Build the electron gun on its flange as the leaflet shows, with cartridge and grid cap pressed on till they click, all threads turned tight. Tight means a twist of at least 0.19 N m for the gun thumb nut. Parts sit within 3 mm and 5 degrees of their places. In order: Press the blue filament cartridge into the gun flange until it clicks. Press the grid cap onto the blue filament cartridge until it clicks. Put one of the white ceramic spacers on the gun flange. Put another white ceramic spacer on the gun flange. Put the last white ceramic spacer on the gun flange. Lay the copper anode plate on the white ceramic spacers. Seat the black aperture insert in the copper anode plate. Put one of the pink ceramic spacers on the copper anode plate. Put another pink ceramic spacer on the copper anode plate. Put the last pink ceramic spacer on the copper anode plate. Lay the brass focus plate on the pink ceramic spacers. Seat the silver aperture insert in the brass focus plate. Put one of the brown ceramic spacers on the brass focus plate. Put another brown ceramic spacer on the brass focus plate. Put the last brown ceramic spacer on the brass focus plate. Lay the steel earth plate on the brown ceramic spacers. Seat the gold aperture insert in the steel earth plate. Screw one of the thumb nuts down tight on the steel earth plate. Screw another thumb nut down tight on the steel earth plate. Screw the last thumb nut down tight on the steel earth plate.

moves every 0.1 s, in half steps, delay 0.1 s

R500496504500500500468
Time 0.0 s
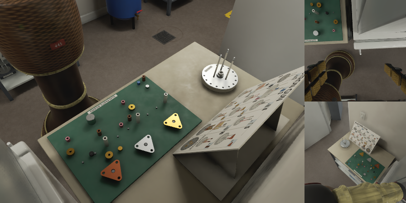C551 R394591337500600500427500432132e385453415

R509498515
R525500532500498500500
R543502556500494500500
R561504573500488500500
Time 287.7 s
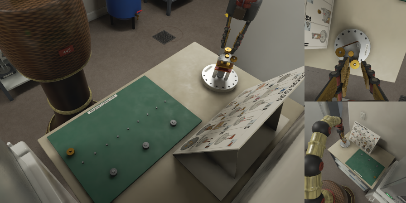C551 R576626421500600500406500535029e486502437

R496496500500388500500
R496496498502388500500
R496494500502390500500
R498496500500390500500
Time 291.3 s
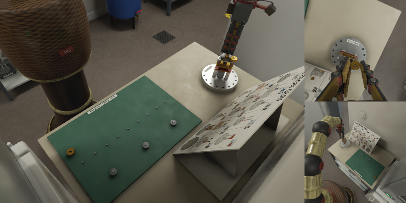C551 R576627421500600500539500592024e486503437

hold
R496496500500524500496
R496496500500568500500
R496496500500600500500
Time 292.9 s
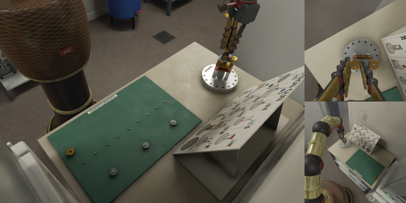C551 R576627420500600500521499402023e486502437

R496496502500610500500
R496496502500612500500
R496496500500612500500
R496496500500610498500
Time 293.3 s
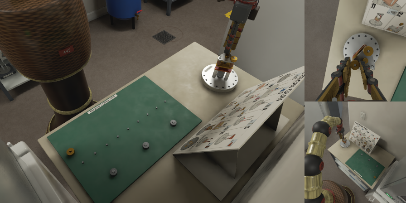C551 R576627420500600500433499425022e486503437

R496496500500610498500
R496496500500612500500
R496496500500612500500
R496496500500610500500
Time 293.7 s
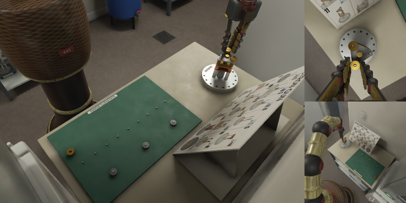C551 R576627421500600500401500489022e486503437

R496496500500610500500
R496496500500612500500
R496496500498612500500
R496496500498610500500
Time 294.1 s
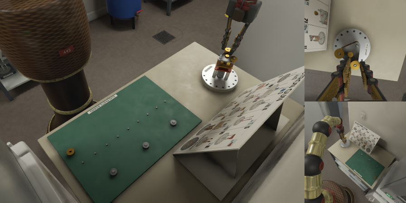C551 R576627421500600500433500574022e486503436

R496496500498610500500
R496496500500586498500
R496496500500542498500
hold
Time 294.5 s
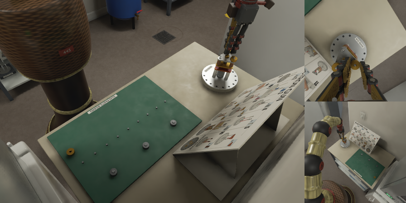C551 R576627421501600500495500600022e486502436

hold
R496496500500500502510
R496496500500500500506
hold
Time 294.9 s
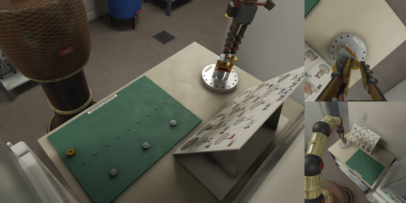C551 R576627421500600500497500600022e486503436

hold
hold
hold
R496494500500492500500
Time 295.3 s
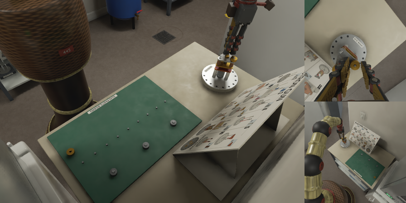C551 R576628421500600500497500600029e486503436

R496490500500454500500
R496488500500412500500
R496490500500392500500
R496494500500390500500
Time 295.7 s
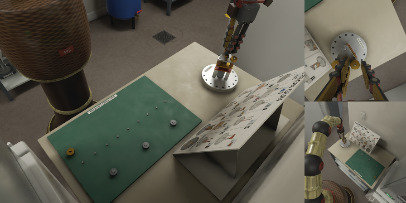C551 R576627421500600500454500589029e486502437

R498494500500390500500
R498494500500388500500
R496496500502388500500
R496496498502390500500
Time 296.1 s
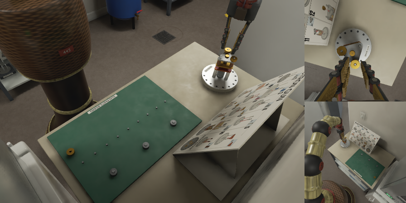C551 R576626421500600500406500535029e486502437

R496496498500390500500
R496496500500388500500
R496496502500388500500
R496496500502390500500
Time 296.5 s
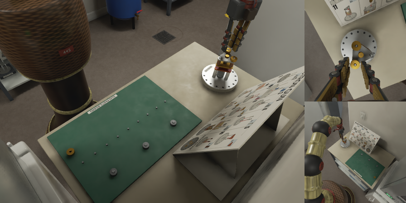C551 R576626421500600500417500445029e486502437

R496496500502390500500
R498496498500390500500
R498496500500390498500
R496494500500388500500
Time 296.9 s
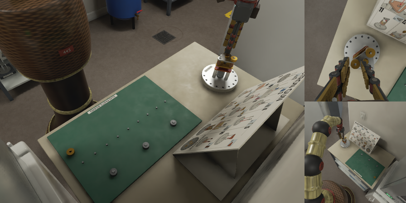C551 R576626421500600500485500401029e486502437

R496494500500388500500
R496496500502390500500
R496496500502390500500
R496496500500390498500
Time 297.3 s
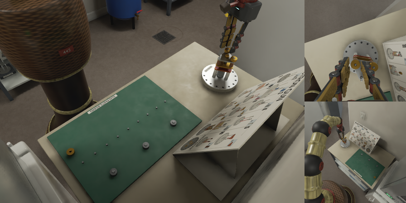C551 R576626421500600500563500422029e486502436

R496496500500388498500
R496496500500388500500
R496496500500390500500
R498496500500390500500
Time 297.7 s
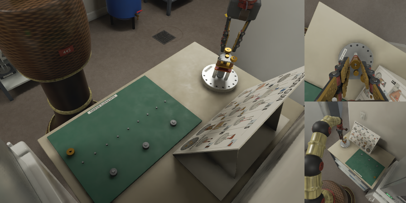C551 R576626421500600500600500495029e486502437

R496500500500390500500
R496502500502390500500
R496500500502388500500
R498496500500396498500
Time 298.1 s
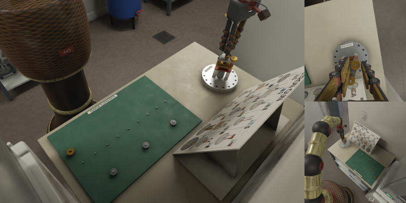C551 R576627421500600500571500571029e487503436

R496496500500436498500
R496496500500478500500
hold
hold
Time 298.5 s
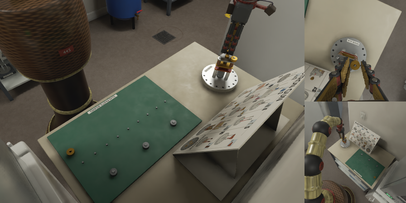C551 R576627421500600500538500593029e487503437

R496496500
hold
R496496500500500500492
hold
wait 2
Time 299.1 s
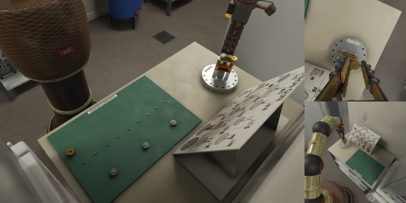C551 R576627421500600500538500592028e487503437

hold
hold
R496496500500524498495
R496496500500568498500
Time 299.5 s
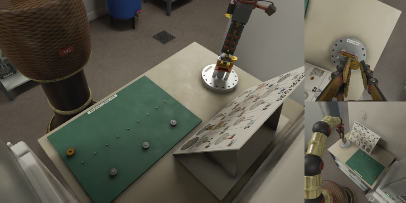C551 R576627421500600500545500590023e486503437

R496496500500600500500
R496496500500610500500
R496496500500612500500
R496496500500612500500
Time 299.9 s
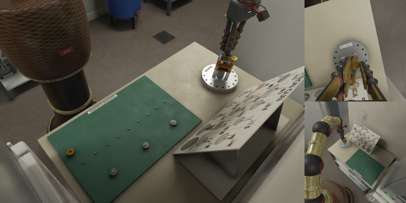C551 R576627421500600500595500531022e486502436

R494496501500610500500
R494496501500610500500
R494496501500612500500
R494496501500612500500
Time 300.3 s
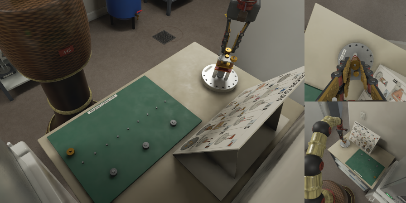C551 R576627420501600500587499450022e486502436

R496496500500610500500
R496496502500610500500
R496496502500612500500
R496496502500612500500
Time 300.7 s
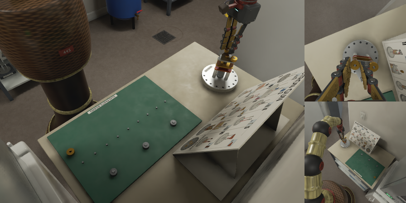C551 R576628420500600500521499402022e486502437

R496496502500610500500
R496496502500610500500
R496496502500610500500
R496496502500612500500
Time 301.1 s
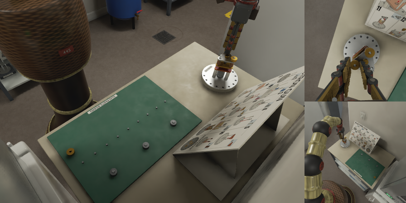C551 R576628420500600500451500413022e486503437

R496496502500612500500
R496496502500610500500
R498496502500610498500
R498496500500612498500
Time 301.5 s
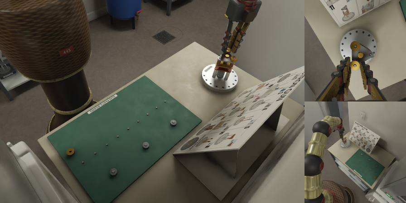C551 R576628420500600500402500478022e486503437

R498494500500612500500
R498496500500610500500
R498496500500610498500
R498496500498612498500
